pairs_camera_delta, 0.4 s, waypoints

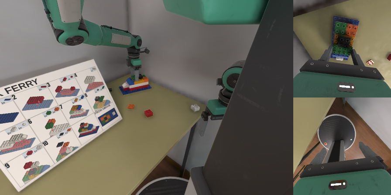R 248 114 515, -1 83 56, 99 -6 10, 110. L -74 -129 916, -1 83 56, 42 51 -75, 63. Base. Camera 491, 1 -83 -56

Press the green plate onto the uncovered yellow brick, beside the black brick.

R: position x=+0 y=+0 z=+0 rotation rx=-0.1 ry=+0.0 rz=+0.0 | L: position x=-1 y=+17 z=+7 rotation rx=+0.0 ry=+0.1 rz=+0.0 grip=-15 | base forward=+0 left=+0 turn_left=+0.0
